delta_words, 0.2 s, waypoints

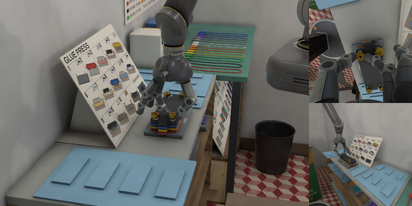R 50 534 1185, 0 100 0, -88 0 48, 18, tips 0 -22 175, 30 95 176, 0 20 178, -30 95 176. Base. Camera 616, 0 39 92, 100 1 0

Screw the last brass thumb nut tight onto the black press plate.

R right 1 down 1 near 2 cw 51 close 14t500511496i500500500m500481493r500500500 B500500500
